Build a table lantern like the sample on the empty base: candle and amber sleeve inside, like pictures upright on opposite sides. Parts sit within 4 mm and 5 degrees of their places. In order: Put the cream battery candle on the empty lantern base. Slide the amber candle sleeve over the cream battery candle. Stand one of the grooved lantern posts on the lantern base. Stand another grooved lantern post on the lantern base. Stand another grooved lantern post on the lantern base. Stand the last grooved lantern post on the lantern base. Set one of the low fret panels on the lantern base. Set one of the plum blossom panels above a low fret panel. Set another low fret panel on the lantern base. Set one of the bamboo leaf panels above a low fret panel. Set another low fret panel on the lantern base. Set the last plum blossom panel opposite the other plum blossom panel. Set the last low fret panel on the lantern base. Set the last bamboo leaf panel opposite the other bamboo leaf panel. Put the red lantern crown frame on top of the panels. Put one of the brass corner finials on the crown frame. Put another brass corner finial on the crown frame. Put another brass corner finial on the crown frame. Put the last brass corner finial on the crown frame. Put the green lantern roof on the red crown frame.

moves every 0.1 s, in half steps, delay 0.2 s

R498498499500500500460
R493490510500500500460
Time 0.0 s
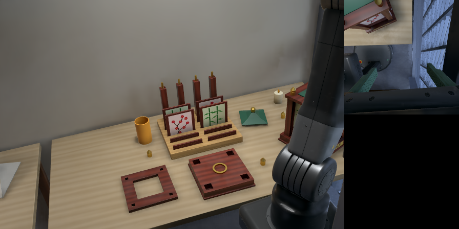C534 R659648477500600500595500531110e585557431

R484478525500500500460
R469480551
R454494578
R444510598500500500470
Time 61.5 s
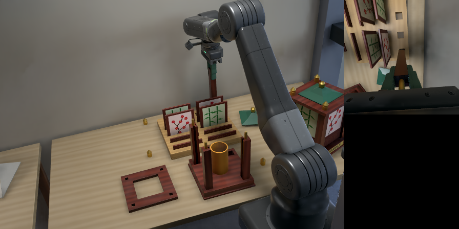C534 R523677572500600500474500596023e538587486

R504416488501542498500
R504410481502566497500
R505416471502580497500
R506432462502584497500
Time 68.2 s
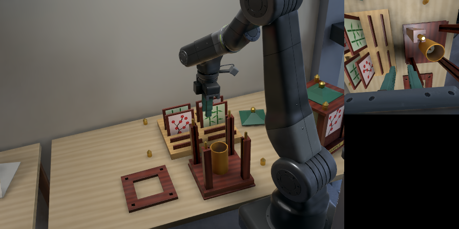C534 R506679506490599497526500403025e542561443

R416592524497500518500
R430590520498500516500
R449582514499500512500
R468568509500500507500
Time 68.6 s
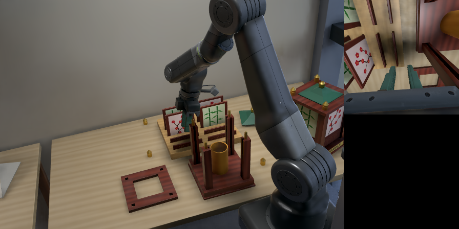C534 R488699511478597494526499403025e528572459

R485548504
R497526500
R501510498
hold
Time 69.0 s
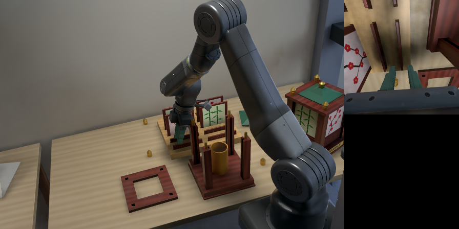C534 R483710512476597493526500403025e521578465

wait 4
R503498500
hold
R502498501
hold
R503500500
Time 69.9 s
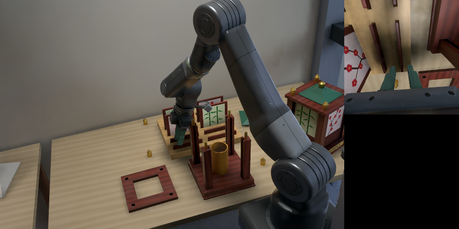C534 R484710513475597493526500403025e521579466

R502502497
R502512497
R501522498
R501524498
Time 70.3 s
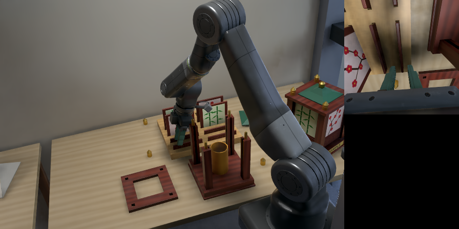C534 R484712512475597493526500403025e521579466

R501518498
R501510498
hold
hold
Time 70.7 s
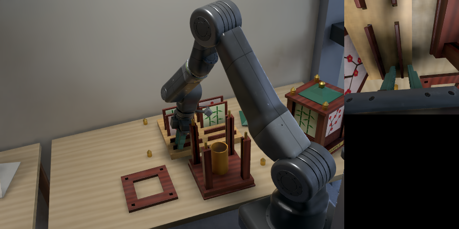C534 R484716513475597493526500403025e519582468

R503498500500500500474
hold
hold
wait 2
R501498498
